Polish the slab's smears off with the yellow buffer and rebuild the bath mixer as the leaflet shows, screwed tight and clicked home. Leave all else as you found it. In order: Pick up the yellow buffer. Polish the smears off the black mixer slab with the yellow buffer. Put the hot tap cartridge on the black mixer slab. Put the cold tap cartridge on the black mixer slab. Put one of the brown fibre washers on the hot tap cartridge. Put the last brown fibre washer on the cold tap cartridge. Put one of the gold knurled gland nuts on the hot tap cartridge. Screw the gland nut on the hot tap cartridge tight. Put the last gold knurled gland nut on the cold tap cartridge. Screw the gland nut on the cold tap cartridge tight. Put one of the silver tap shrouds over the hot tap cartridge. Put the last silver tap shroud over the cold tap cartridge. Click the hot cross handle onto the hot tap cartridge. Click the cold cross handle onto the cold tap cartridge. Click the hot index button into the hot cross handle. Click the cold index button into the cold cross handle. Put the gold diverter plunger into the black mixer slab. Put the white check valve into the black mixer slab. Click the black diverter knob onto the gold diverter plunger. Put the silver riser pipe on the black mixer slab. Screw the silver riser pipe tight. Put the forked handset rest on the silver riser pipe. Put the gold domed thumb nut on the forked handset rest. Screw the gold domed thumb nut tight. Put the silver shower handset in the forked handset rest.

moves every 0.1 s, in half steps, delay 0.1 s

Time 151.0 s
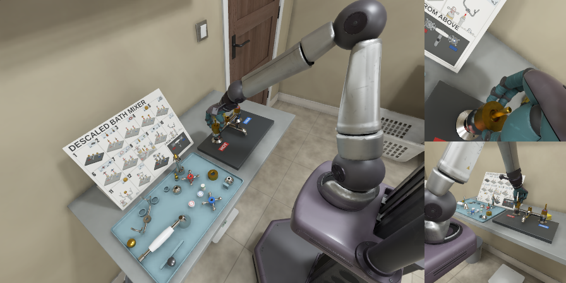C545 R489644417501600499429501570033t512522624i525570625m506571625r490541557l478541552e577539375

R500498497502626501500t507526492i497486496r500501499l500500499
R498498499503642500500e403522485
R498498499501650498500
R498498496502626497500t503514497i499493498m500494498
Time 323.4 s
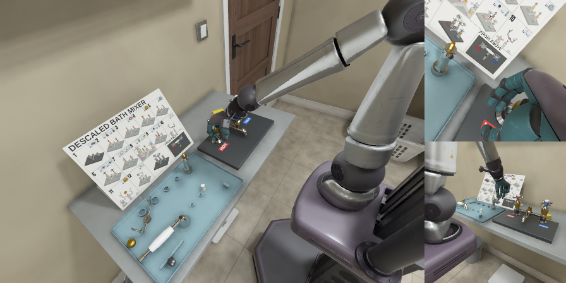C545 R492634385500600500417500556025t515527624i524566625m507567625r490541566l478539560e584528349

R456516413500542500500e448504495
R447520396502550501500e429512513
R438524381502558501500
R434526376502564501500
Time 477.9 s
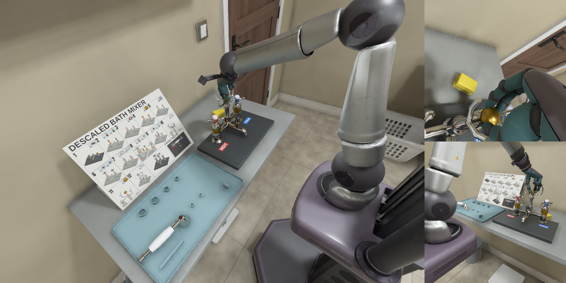C545 R501619435512599507480495598018t515530624i525562626m506564626r490543556l478541551e569532357

Rt500497500i499504500m501504500
Rt500497499i499504499m500504499
Rt500497500i500503500
Rt500499500m500501500
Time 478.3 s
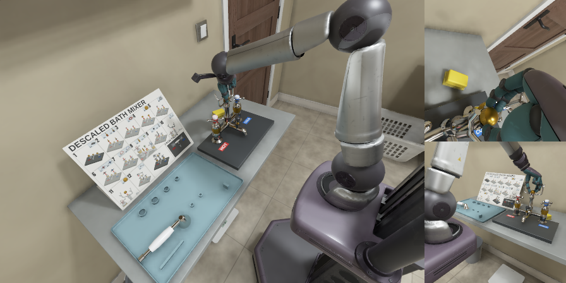C545 R501619435513599506494494600025t514527624i524566626m507568626r490542556l478541551e567533358

Rt500499500i500502500m500499500r500499502l501498502
R501500498500482500500t501500500r500499506l500498505
R502500497500444500500r500499505l500499504
R505500496500408500500i499500500l500499503
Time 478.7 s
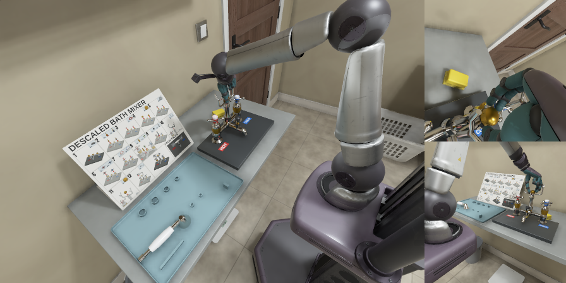C545 R501619435513599506492495600028t514526624i524568625m507569625r490541559l479540553e567533358

R507498498500398500500r500500502l500500502
R507498498500400500500r500500502
R504498501502408501500r500500502l501500502
R504498501500410503500r500500502e589518564
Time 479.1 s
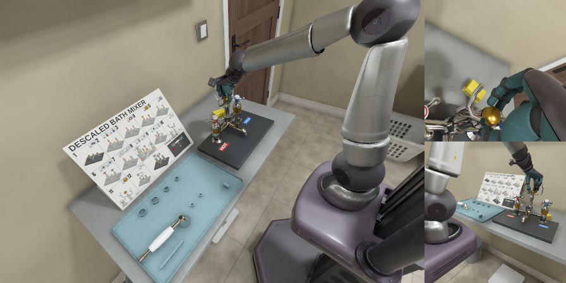C545 R502619434510599511442496582028t514526624i523569625m507569625r490540563l478539557e577531357

R506498502500410503500r500500502l501500502
R506496502500410503500i500499500m500499500r500500502l500500502
R506494502500400503500t501504500i500495500m500495500
R504492501499384504500
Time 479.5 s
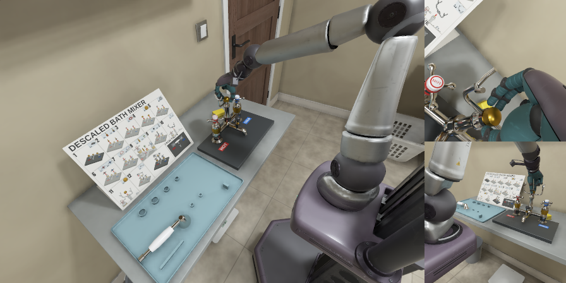C545 R502620435503599515409497542028t514526624i523568625m507568625r490540565l479539559e592535369

R506492502499394504500t500504500i500495500m500495500e586626640
R506494505499430504500t500499500i500495500m500499500
Rt499499500i500495500
Rt500507498i499496498m499496498l500500499
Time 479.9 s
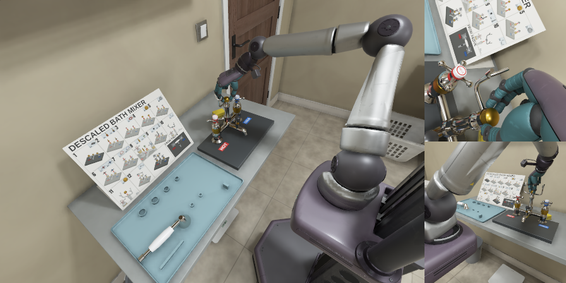C545 R502619435493599513401495485021t516528624i524564626m507564626r490540566l479539560e607553391

Rt501515496i499493497m499492497r500500497l501500497
Rt501520494i498490496m499490496
R502498497500508500500t502522493i498488496m500489495r500500497l501501497
R501498496500544500500t502524491i498486495m500487494r500500497l501500498
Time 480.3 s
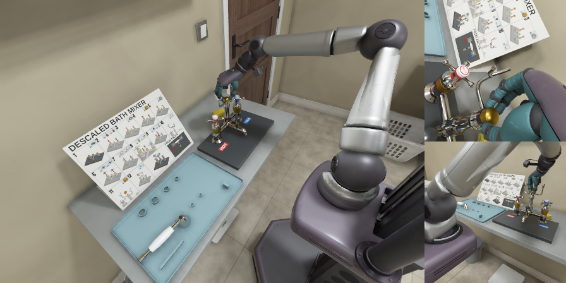C545 R502619435492599513402495481018t515530624i524563625m506563625r490540563l479539557e607555393

R498498496498586499500t503525491l500500498
R499498494500606500500r500500497l500500498
R498498496500602500500m499486494l500500498
R500498497502592501500r500501497l500501498
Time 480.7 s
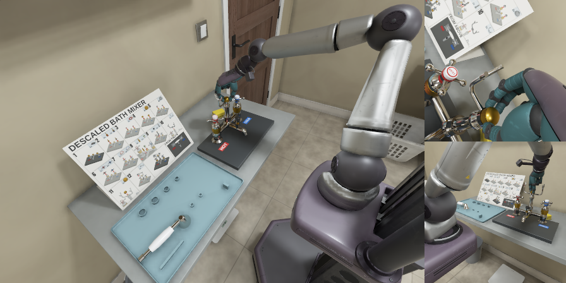C545 R502619435498599514402496518017t514531624i524562625m507563625r490540560l479539554e601542380

R500498497502588501500
R500498497502586501500
R500496497502584501500r499501498l500501499e419484435
R500496497503586500500
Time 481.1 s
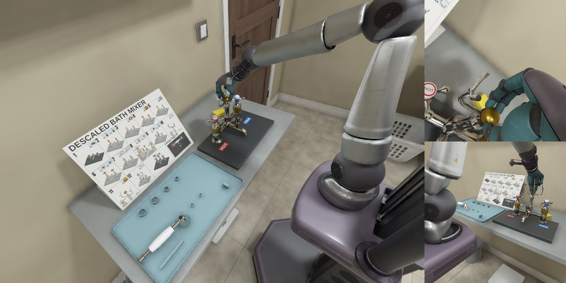C545 R502620435505599513424496565017t514531624i524562625m507563625r491541558l479540552e583531360

R500496500503596500500
R500496500503608500500t506524491i497488496m499486494r500501499l500501499
R500496500503594500500t504512497i498494498m499493497r500501500
R501496498502560497500t501500500i500501500m500499500r500500501l500500501
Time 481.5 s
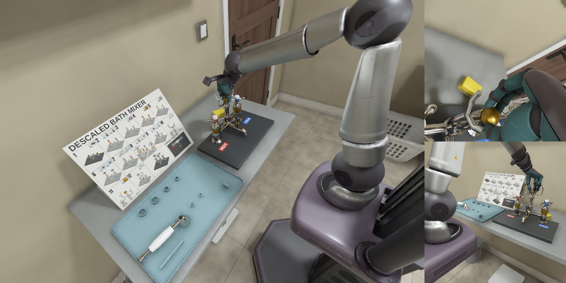C545 R501619435511599508468496595017t512531624i525561625m507563625r490542556l478542551e571532355

Rt502497500i500503500m500502500r500499500l500499501
Rt503496500i500504500m500503500
R501498498500502500500m500503499
hold
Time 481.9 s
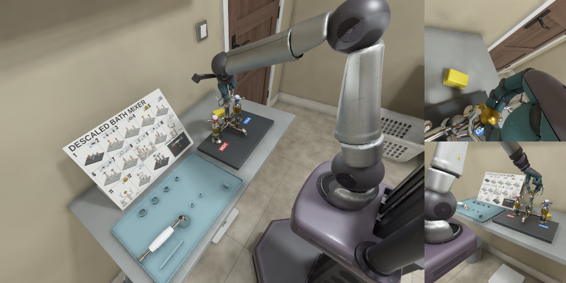C545 R502619435514599506494495600023t512528624i525565625m507567626r490541556l478541552e565533357

hold
R503500500t501499500i500501500r500499502l501500502
R504500498500474500500m499500500r500499506l500500503
R504500498500434500500t502499500i499501500r500499505l500499504
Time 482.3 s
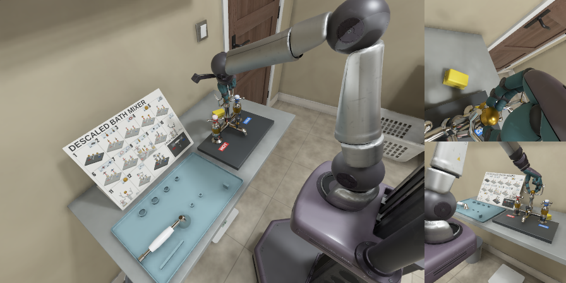C545 R501619435514599506493495600027t513526624i525567625m507568625r490540558l478541553e565533357

R505500496500404500500i499501500l500500503
R507498498500398500500t501500501r500500502e572488502
R506498499502406501500r500500502l501500502
R504498501500412503500r500500502
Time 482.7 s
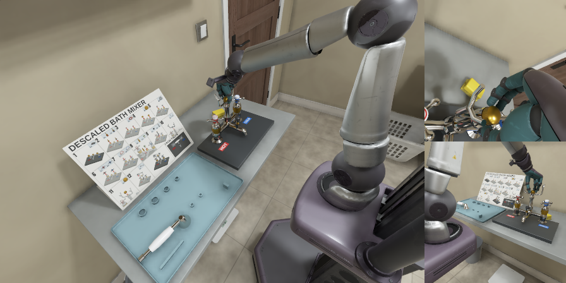C545 R502620434510599511446496584028t515525624i524568625m506568625r490540562l478541556e574531355

R504498501500414503500r500500502
R504496501500412503500r500500502l500499501e601534588
R504494501500412503500t500502500m500499500r500500502l500499502
R506494502500400503500t500506500i500496500m500495500
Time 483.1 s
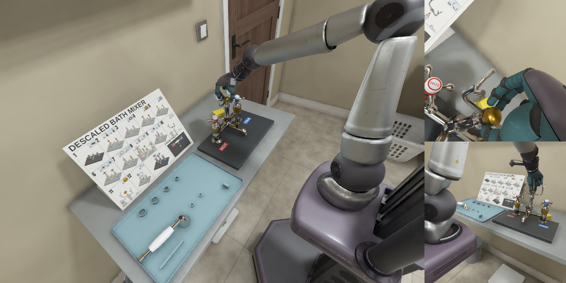C545 R502620434504599514412497547028t515526625i524568625m506568625r490540565l478540558e586533364

R506492502500382503500
R508492503499394504500t500505500i500496500m500495500
R506494505499432504500t499500499i500496500m501500500
Ri500498500m500501499
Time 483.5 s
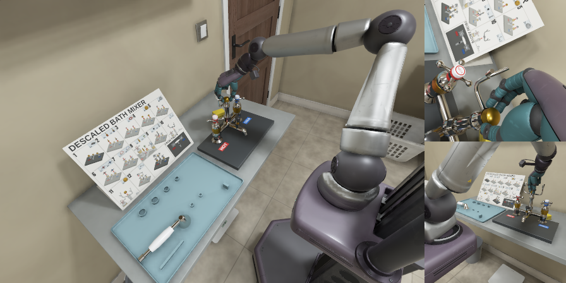C545 R502619435494599514401495489021t516529625i524565625m506565626r490540566l478539560e604548386

Rt501513496i499495498m500494497r500501499l501500499
Rt502521494i498491497m499489496r500500497l501500497
Rt502519495m499490497
R500496497500508500500t503520494i498490497m499490497r500500497l501500497
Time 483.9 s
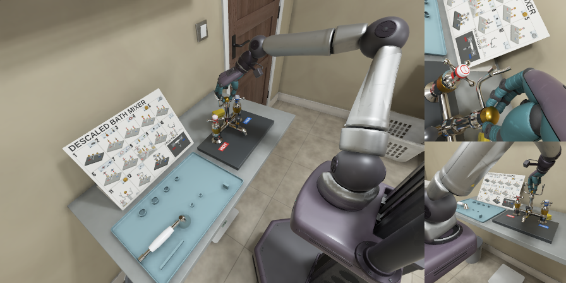C545 R502619435492599513402495481018t515531624i524564625m506564625r490540564l479539558e606553391

R498496496500534500500m500490496r500500497
R498498496500566500500t503520493i499489497r500500497l500500498
R496498495500588500500t503522492i499488496m500489495r500500497l500500498
R496498495500588500500t503525491i498488496m499488495r500500497l500500498
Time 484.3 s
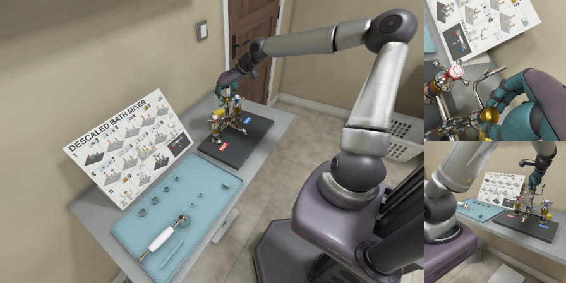C545 R502619435496599514400495504017t515531624i524563625m506564625r490540561l479540555e604548386

R498496496502562501500t505528489i497487495m499486494r500501497l500501498
Rt508528489l500501498
R503496500502512501500i498488496
Rt510528489r499501499l500501499
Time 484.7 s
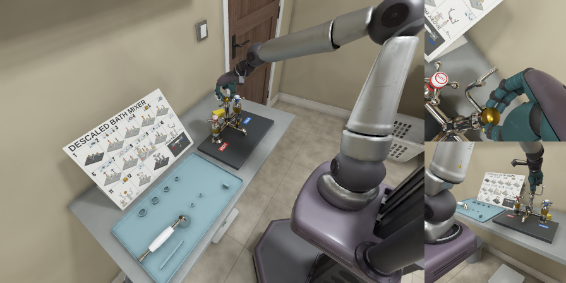C545 R502619435501599515407495537017t512531624i524562625m506564625r490540557l479541552e594536370

hold
hold
R501498498500518500500t510528489r500502499l500501499
R498498499500544500500
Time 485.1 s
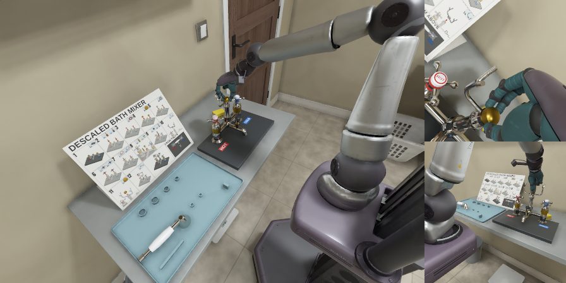C545 R502619435501599515407495537017t513532624i524562625m506564625r490541557l478541552e593536370

R497498498500566500500
R497498498500578500500
R498496499502580501500t512528489e425484440
R500496500502562501500
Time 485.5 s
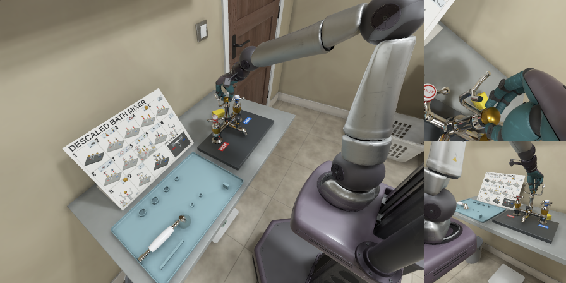C545 R502620435506599513426496568017t510532624i524562625m506564625r490543556l478542551e582532360

Rt515529488
R503496500503516500500
Rt516529488i497487495
hold
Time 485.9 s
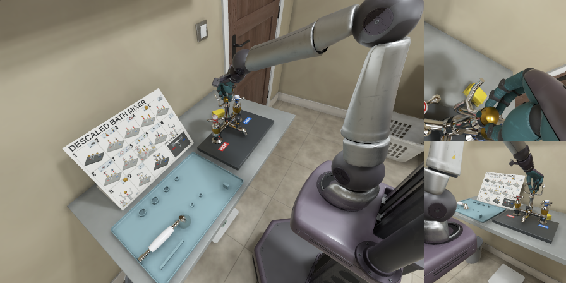C545 R502619435508599512442495582016t511532624i525562625m506563625r490543556l478542551e576531355

Rt517529488i496486495
hold
R500498497500512500500
R498498496500540500500
R497498498500568500500t517529488
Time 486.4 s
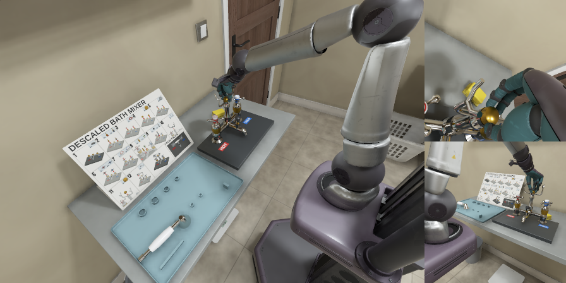C545 R502619435509599512444495582017t512531624i523563625m506563625r490543556l478542551e576531355

R499498502500588500500t509528488
R502496501501584498500t500520492m500483492
R507496498501556498500t490510496i500491497m500486494
R509496495501528498500t490504498i500493497
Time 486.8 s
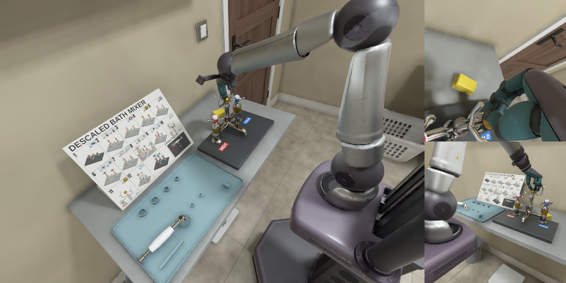C545 R500619435512599507482495598000t528552617i522558624m506562625r490543556l478542551e567532356

Rt491507497i499491497m499486494
Ri499490496m499484493
hold
Rt494507497i499489496
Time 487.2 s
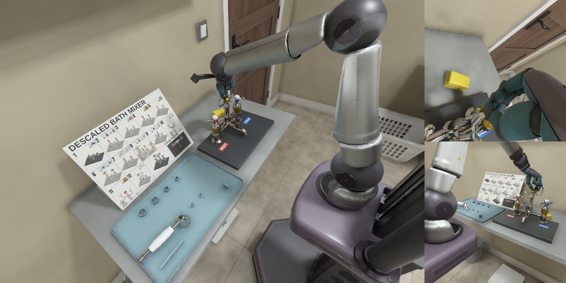C545 R500619435513599506494494600000t527553617i523559624m506563626r490543556l478542551e564533356

R511498493498496499500t493501500i499493498m500488495r500500501l501499501
R511498493498490499500t491487505i500502500m500497497r500500504l501499503
Rt489474507i500509501m500505499r500499506l501497506
R509500495500494497500t488471507i501509501m499506499r500498508l500498504
Rt486468507m500505500
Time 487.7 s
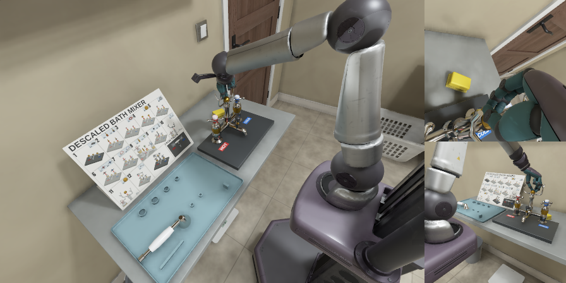C545 R500618435512599507489494599005t526545619i523565625m506567625r490542561l479540555e565533355

Rt486476502i500503500m500503500r500499503l500500502
Rt495493500m500501500r500500502
Rt501503500m500499500
Rt503507500l500500502
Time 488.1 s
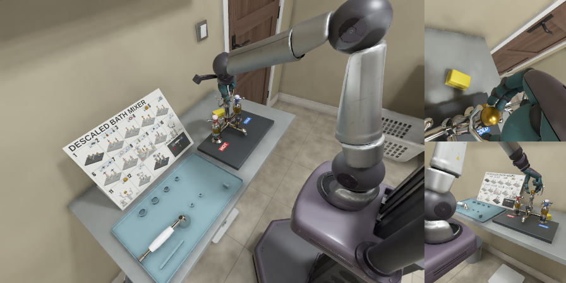C545 R501619435514599507489495599037t512518624i524569625m506570625r490541566l478539558e565533356

hold
R504500501
Rt501501500
Rl501500500
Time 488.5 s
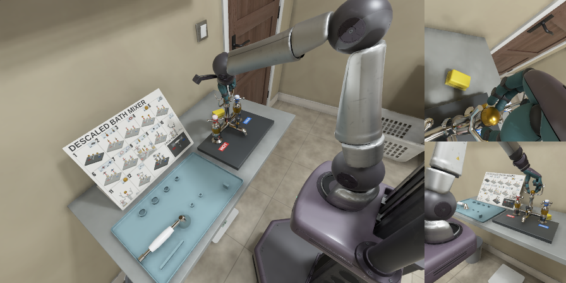C545 R501619435514599507489495599031t514524624i523569625m506569625r490541566l478539559e565533356

hold
hold
R503466500
R501430498t500494500i500506500m500507500
R496388492t500493500i500508500m500508500
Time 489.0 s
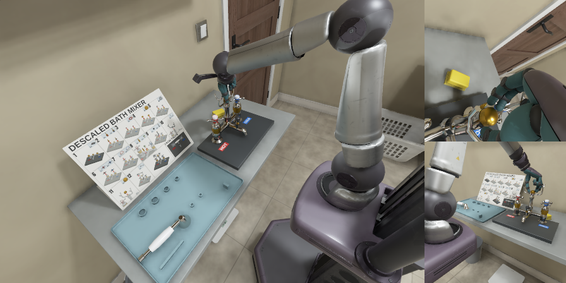C545 R501617435514599507489495599031t515524624i523569625m506569625r490541566l479539559e566533356

R488372483499496502500i500506500m500506500
R475392468499478502500
R462432455496458502500
R451476442494438501500
